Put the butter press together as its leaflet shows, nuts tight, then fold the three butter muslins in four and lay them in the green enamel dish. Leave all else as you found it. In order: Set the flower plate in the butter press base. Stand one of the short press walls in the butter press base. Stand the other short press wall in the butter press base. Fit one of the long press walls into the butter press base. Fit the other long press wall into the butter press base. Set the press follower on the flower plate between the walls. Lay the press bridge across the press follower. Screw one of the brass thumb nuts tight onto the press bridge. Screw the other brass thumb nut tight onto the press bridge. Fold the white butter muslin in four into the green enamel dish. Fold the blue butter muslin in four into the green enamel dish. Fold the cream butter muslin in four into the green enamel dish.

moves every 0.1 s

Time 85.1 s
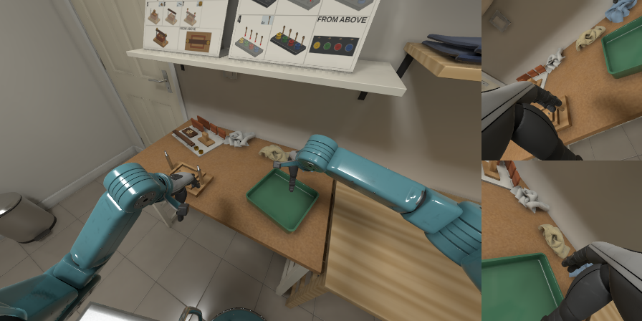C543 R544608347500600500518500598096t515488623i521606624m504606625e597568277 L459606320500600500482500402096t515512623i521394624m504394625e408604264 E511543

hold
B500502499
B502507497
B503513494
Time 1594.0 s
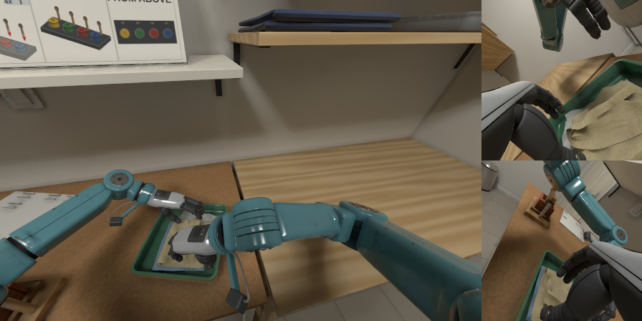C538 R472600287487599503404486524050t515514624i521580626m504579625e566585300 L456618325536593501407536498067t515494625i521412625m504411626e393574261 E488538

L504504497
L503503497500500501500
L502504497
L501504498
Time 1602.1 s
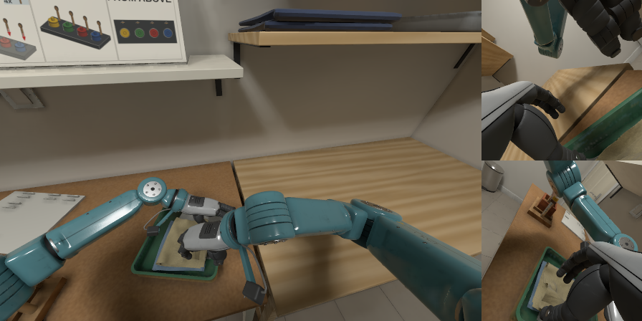C538 R479600289487599503403487521050t515514624i521580626m504579625e572584300 L484615318539592501408539498068t515495625i521412626m504411625e399577265 E488538

R518499506 L501491500500500502500
R518500507500498499500 L499492500500500502500
R518501509500498498500 L497492501500500502500
R518501510500498498500 L496492502500500502500
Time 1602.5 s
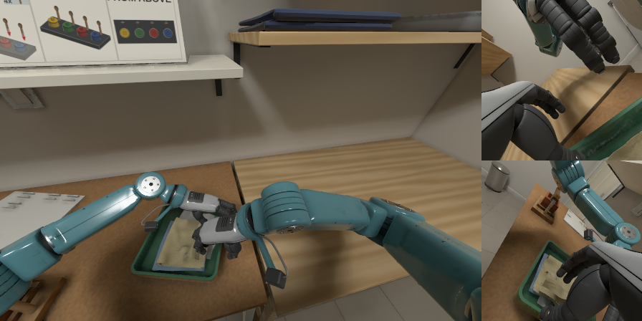C538 R486600292489599502402489518050t515514624i521580626m504579625e581581299 L483612319536593501407536498068t515495625i521412626m504411625e398575266 E488538

R518501511500498499500 L495493502500500503500
R517502511500498499500 L494494501500500503500
R517502512 L493494502500500502500
R517502512499499498500 L492496502500500502500
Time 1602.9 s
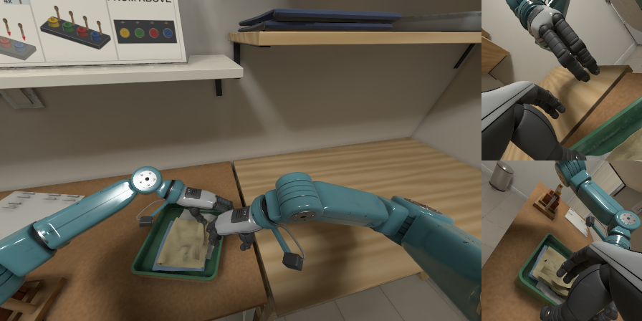C538 R494600297491600502402490516050t515514624i521580626m504579625e590578297 L480609319533594501406533498068t515495625i521412626m504411625e397572266 E488538

R517502511499498498500 L492497502500500502500
R517502511 L492498502499500502500
R517502511500499499500 L491498503499500502500
R517503511500499499500 L491498503500500502500
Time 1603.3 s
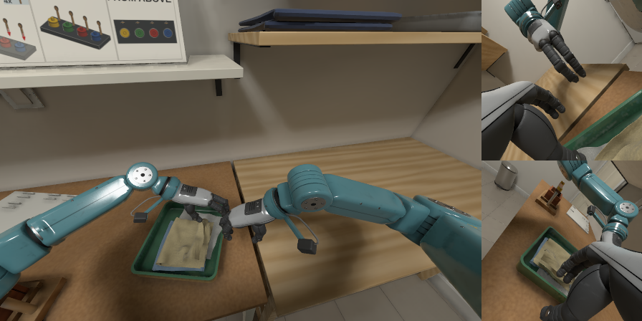C538 R501601302492600501401492514050t515514624i521580626m504579625e597575294 L476608320530595500405530497068t515495625i521412626m504411625e396570266 E488538

R517503512500499499500 L490498502500500502500
R516502512500499499500 L490499502500500503500
R516503512500499499500 L489499502
R515503511500499499500 L489499502500500502500
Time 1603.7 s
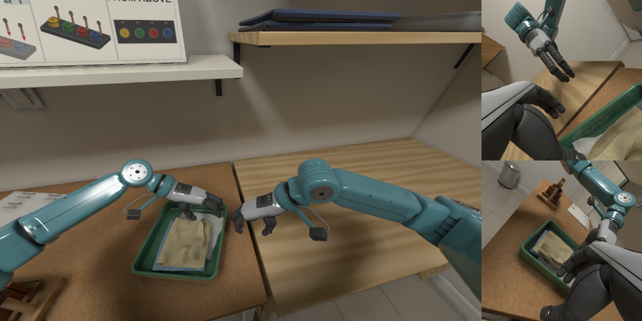C538 R508603307494600501401493512050t515514624i521580626m504579625e603572291 L472608321527596500404527497068t515495625i521412626m504411625e395569266 E488538

R513502509500499499500 L490499502
R511502508 L492500502500500501500
R508502506500500499500 L494500501500500501500
R505501504 L496500501
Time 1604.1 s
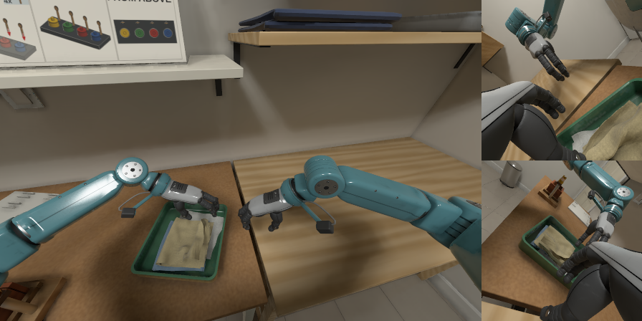C538 R512603310495600501401495512050t515514624i521580626m504579625e607570289 L469608322525597500403525497068t515495625i521412626m504411625e394568265 E488538

R502500502
R501500501 L499500500
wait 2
L500501501
L500502501
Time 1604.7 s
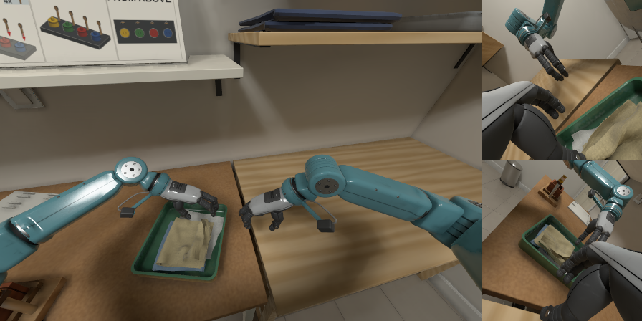C538 R513603310495600501401495512050t515514624i521580626m504579625e607570289 L468608322525597500403525497068t515495625i521412626m504411625e394568265 E488538

L500503502
L499504502500500499500
L499506503500500498500
L499507503
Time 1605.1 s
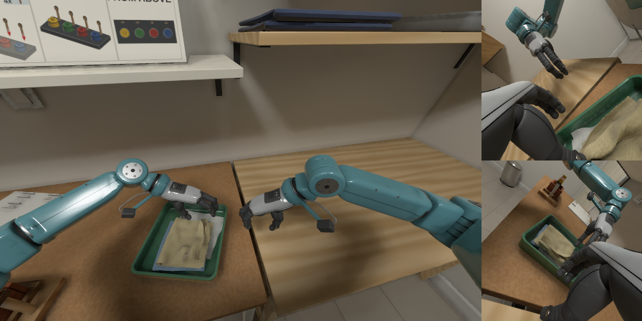C538 R513603310495600501401495512050t515514624i521580626m504579625e607570289 L468609323527596500404527497068t515495625i521412626m504411625e394569265 E488538

L499507503500500498500e502501501
L499508504500500498500
L499508504500500498500
L499509503500500498500
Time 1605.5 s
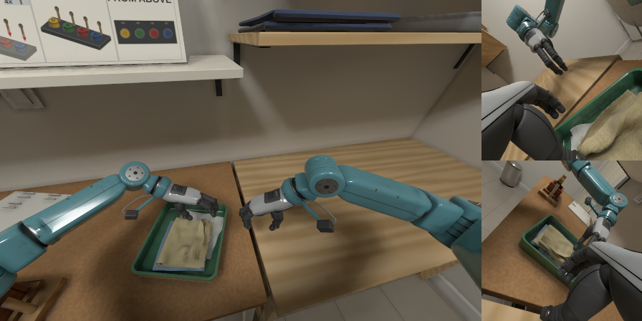C538 R513603310495600501401495512050t515514624i521580626m504579625e607570289 L468613324529596500404529498068t515495625i521412626m504411625e396571266 E488538

L500508503501500497500
L501509503501500497500
L503509503500500497500
L504508503500500497500
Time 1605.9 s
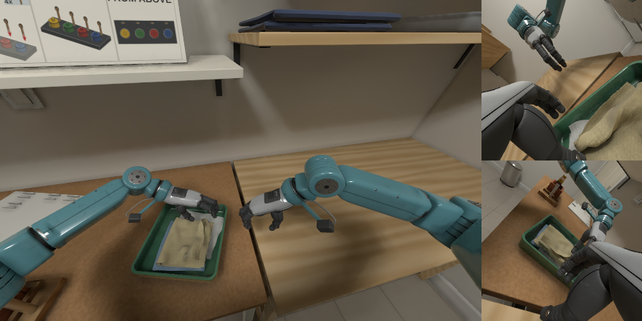C538 R513603310495600501401495512050t515514624i521580626m504579625e607570289 L468617326533594501406533498068t515495625i521412626m504411625e397574266 E488538

L504506502500500498500
L505503502
L507501501500500499500
L509500500
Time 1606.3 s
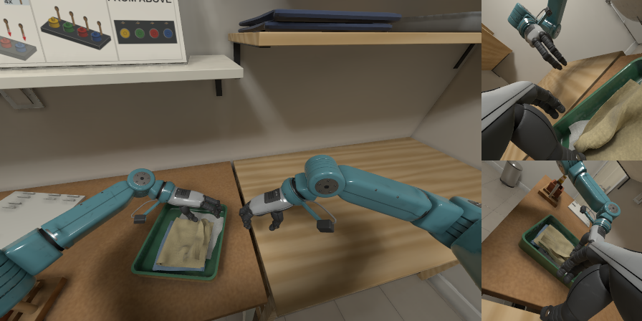C538 R513603310495600501401495512050t515514624i521580626m504579625e607570289 L471618327536593501407536498068t515495625i521412626m504411625e400575266 E488538

L510500499500500499500
L510501499500500499500
L509501500500500499500
L509501500500500499500
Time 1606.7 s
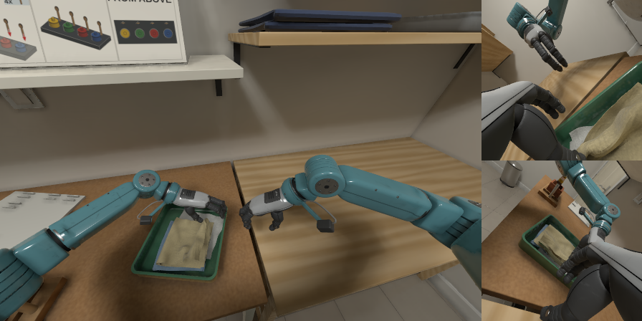C538 R513603310495600501401495512050t515514624i521580626m504579625e607570289 L475618326537593501407537498068t515495625i521412626m504411625e401576267 E488538

L509502499500500499500
L509502499
L509502499500500499500
L508502499
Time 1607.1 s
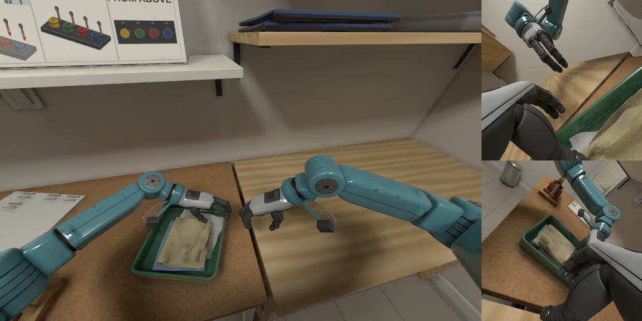C538 R513603310495600501401495512050t515514624i521580626m504579625e607570289 L479619326538592501408538498068t515495625i521412626m504411625e403578267 E488538

L507502500500500499500
L507501500500500499500
L506501500
L505501499500500499500
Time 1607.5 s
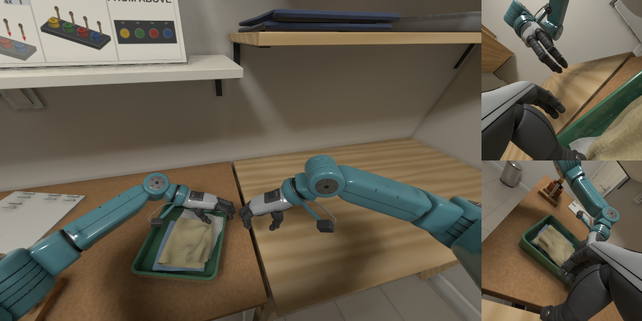C538 R513603310495600501401495512050t515514624i521580626m504579625e607570289 L482620326539592501408539498068t515495625i521412626m504411625e405579268 E488538

L504501499
L503501500
hold
hold
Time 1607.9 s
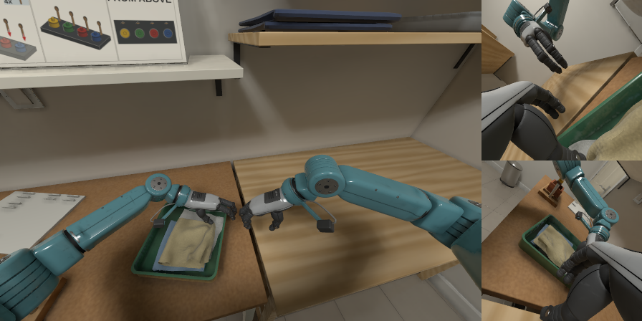C538 R513603310495600501401495512050t515514624i521580626m504579625e607570289 L483620326540592501408540498068t515495625i521412626m504411625e405579268 E488538

hold
L500499500
L500497500
L499495500
L499495499e495495501
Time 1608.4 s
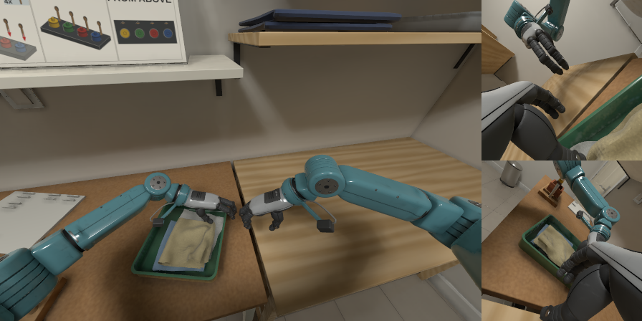C538 R513603310495600501401495512050t515514624i521580626m504579625e607570289 L483619326540592501408540498068t515495625i521412626m504411625e405579268 E488538

L499494499
L499494499501500500500
L498495499501500501500
L497495499
